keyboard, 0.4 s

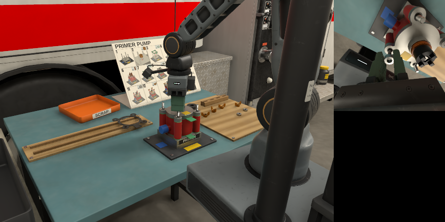R 36 320 790, 0 100 0, 14 0 99, 18. Base. Camera 466, 0 39 92, 100 -1 0

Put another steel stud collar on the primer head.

> f18 x18
